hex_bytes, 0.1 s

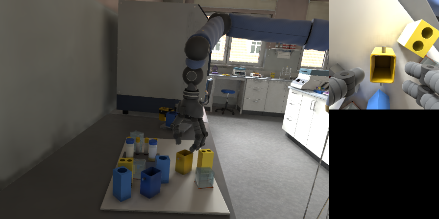R 109 333 849, 0 100 -1, 72 0 -69, 57, tips 0 -41 176, 15 39 178, -15 39 178. Base. Camera 463, 2 24 97, 100 -7 0

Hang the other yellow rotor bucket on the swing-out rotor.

7F57FF82A8008008009FD800800800800800800800800800800800800
